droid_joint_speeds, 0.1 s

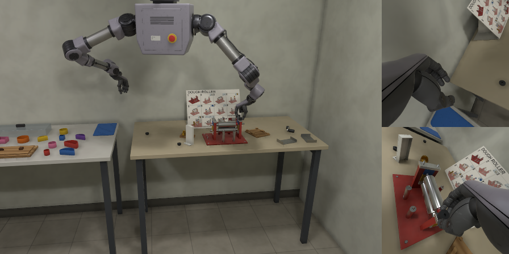R joints -18 43 89 81 -58 -77, 297 -437 162, -1 -1 -100, 51 86 -2, 17, tips 14 32 124, 22 64 125, 5 63 125, -12 41 59, -27 38 54. L joints -46 62 126 25 -32 26, 318 385 311, 1 0 -100, -94 34 -1, 31, tips 15 -24 124, 23 -70 125, 5 -70 125, -13 -70 121, -33 -71 109. Torso joints 762. Base. Camera -1744 -384 822, 93 13 -34, 14 -99 0

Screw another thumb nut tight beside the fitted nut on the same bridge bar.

[-0.52, -0.29, 0.44, -1.49, 1.17, 2.54, 0.98, -0.007, -0.019, 0.010, 0.000, 0.000, 0.000, 0.000, 0.010, 0.000, 0.000, 0.003, -0.010, 0.000, 0.000, 0.000, -0.02, 0.03, 0.00, -0.03, 0.02, 0.04, 0.68, 0.000, 0.000, 0.000, 0.000, 0.000, 0.000, 0.000, 0.000, 0.000, 0.000, 0.000, 0.000, 0.000, 0.000, 0.000, 0.000, 0.000, 0.000, 0.00]
